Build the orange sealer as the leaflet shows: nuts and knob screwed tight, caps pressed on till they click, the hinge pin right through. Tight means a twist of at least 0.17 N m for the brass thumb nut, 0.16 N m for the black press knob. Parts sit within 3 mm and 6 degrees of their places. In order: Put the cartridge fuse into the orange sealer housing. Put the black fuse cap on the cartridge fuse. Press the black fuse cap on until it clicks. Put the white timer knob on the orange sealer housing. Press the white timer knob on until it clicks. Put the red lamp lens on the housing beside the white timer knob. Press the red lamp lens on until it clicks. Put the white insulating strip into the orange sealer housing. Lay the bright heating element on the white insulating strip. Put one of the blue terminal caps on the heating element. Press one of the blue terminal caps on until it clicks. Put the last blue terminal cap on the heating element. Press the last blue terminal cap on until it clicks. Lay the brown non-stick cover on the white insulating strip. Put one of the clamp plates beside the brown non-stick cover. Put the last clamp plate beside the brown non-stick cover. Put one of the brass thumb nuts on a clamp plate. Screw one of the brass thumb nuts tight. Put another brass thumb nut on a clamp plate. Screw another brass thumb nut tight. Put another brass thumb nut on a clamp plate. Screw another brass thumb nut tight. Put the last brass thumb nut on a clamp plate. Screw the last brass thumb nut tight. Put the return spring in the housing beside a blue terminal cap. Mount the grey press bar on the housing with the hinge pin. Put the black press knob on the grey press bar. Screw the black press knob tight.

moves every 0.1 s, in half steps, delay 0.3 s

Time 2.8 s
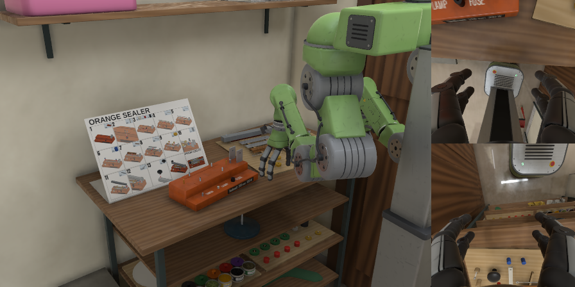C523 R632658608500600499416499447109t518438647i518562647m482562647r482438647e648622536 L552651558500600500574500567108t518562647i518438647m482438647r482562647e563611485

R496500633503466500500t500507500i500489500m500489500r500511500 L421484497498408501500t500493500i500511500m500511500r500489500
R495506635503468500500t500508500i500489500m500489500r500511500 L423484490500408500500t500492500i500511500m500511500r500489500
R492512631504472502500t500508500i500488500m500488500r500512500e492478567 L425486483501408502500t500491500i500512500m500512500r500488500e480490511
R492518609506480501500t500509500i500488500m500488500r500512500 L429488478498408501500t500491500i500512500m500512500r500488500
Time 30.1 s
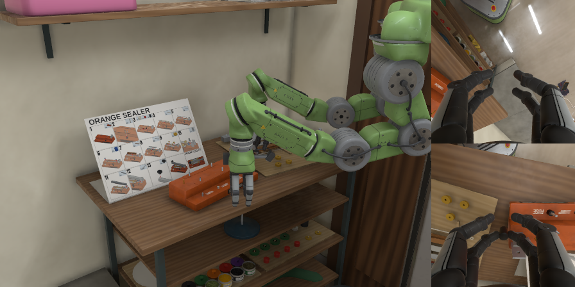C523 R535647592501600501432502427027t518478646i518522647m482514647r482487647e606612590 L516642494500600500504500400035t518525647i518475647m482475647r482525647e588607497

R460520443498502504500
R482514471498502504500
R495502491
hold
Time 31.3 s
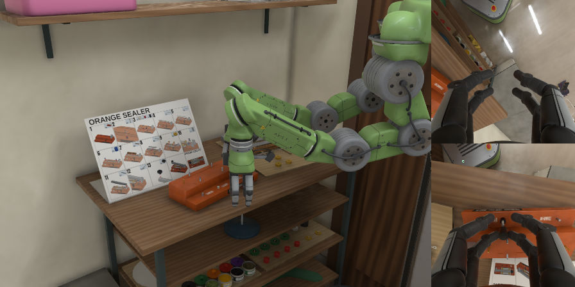C523 R517651568500600500430500429027t518478646i518522647m482514647r482487647e590612580 L516642494500600500504500400035t518525647i518475647m482475647r482525647e588607497

hold
R505500503
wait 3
R504502502
R504506502
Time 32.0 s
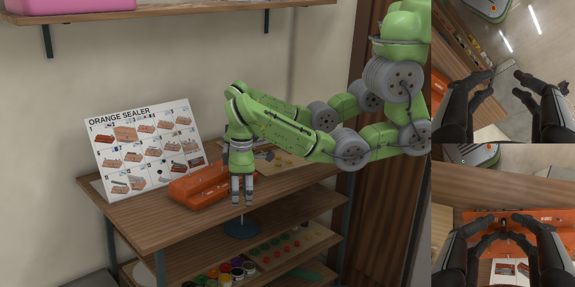C523 R517651569500600500430500429027t518478646i518522647m482514647r482487647e590612580 L516642494500600500504500400035t518525647i518475647m482475647r482525647e588607497

R506508501
R506508501
R504510502
R504510502
R503508500
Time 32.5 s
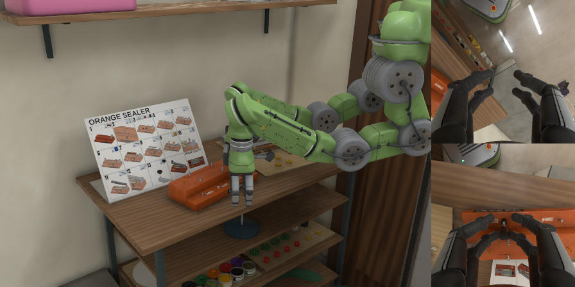C523 R517653569500600500430500429027t518478646i518522647m482514647r482487647e591613580 L516642494500600500504500400035t518525647i518475647m482475647r482525647e588607497

R501506502
R501504502
R501504502
R501502502
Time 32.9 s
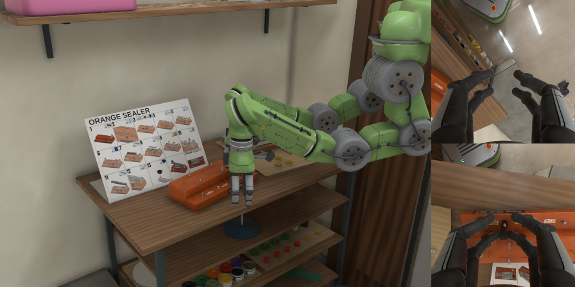C523 R518655569500600500430500429027t518478646i518522647m482514647r482487647e591614580 L516642494500600500504500400035t518525647i518475647m482475647r482525647e588607497

R502502503
R504506502
R504510502
R503514500
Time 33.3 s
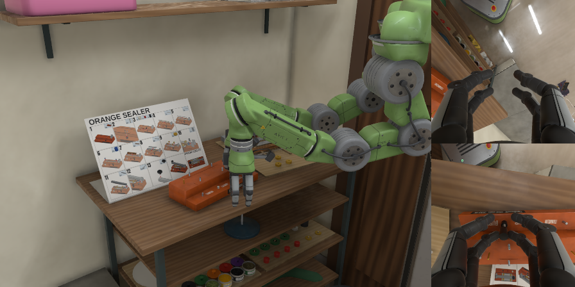C523 R517656569500600500430500429027t518478646i518522647m482514647r482487647e591614580 L516642494500600500504500400035t518525647i518475647m482475647r482525647e588607497

R503498500500500500500m500498500r500501500
Rm500498499
Rm500496498r500502500
Rm500494497r500504500
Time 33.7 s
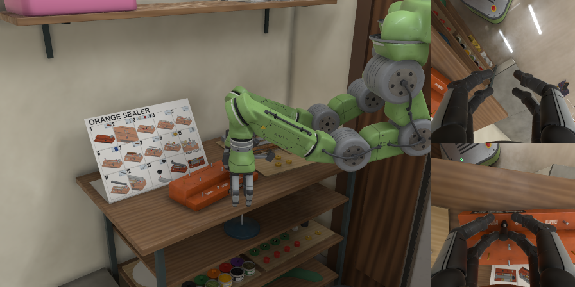C523 R517657569499600500430500429027t518478646i518522647m482514647r482486646e591615580 L516642494500600500504500400035t518525647i518475647m482475647r482525647e588607497

Rm500492497r500506499
Rm500491497r500508498
hold
R504496502
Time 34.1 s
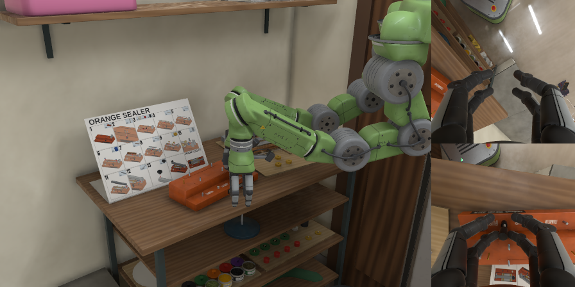C523 R517656569499600500430500429027t518478646i518522647m482514647r482485648e591615580 L516642494500600500504500400035t518525647i518475647m482475647r482525647e588607497

R504492502
R504490502
R503492500
R503494500499500498500
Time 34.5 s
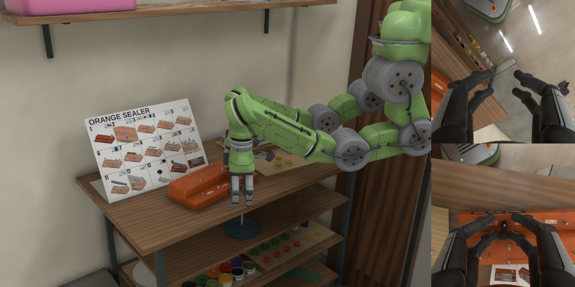C523 R517656569499600500430500429027t518478646i518522647m482514647r482485648e591615580 L516642494500600500504500400035t518525647i518475647m482475647r482525647e588607497

hold
R501498502
hold
hold
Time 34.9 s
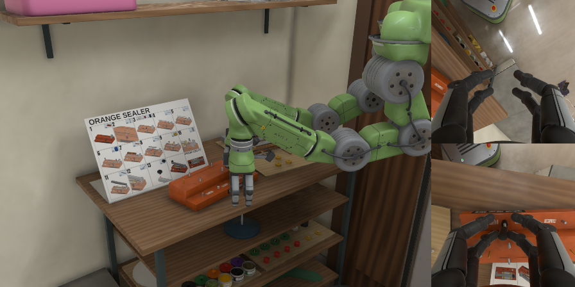C523 R518655569500600500430500429027t518478646i518522647m482513647r482485648e591614580 L516642494500600500504500400035t518525647i518475647m482475647r482525647e588607497

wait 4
R500500497
R499502496
R500502497
R501502502
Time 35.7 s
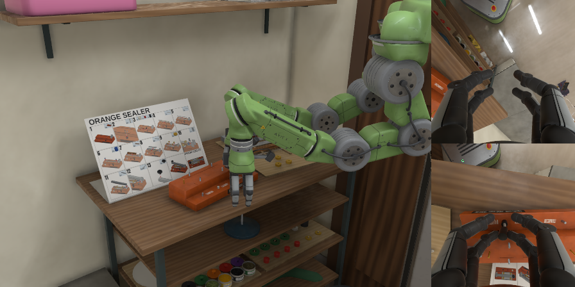C523 R517655569500600500430500429027t518478646i518522647m482513647r482485648e591614580 L516642494500600500504500400035t518525647i518475647m482475647r482525647e588607497

R502502503
R502502503
R503504500
R503506500
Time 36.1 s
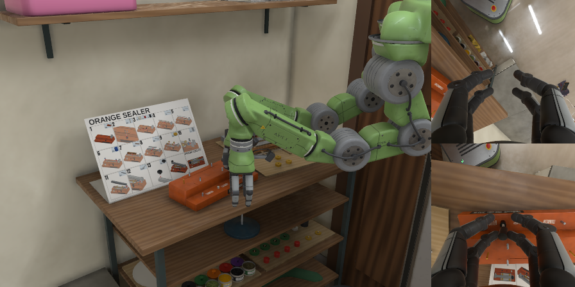C523 R517656568500600500430500429027t518478646i518522647m482513647r482485648e590614580 L516642494500600500504500400035t518525647i518475647m482475647r482525647e588607497

R503508500
R503508500
R504510502
R504510502
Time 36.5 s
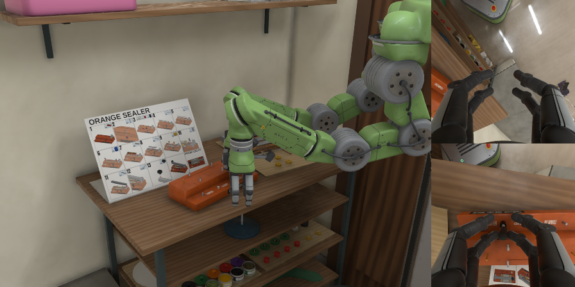C523 R517657568500600500430500429027t518478646i518522647m482513647r482485648e590614580 L516642494500600500504500400035t518525647i518475647m482475647r482525647e588607497

R503512500
R503508500
hold
hold
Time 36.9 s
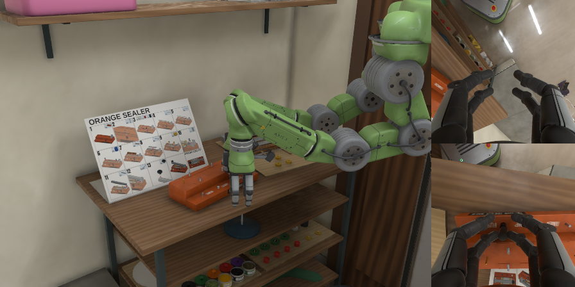C523 R517659568500600500430500429027t518478646i518522647m482513647r482485648e591615580 L516642494500600500504500400035t518525647i518475647m482475647r482525647e588607497

Rm500499500r500504497
Rr500506496
Rm500511500r500492499
Rm500509498r500488500
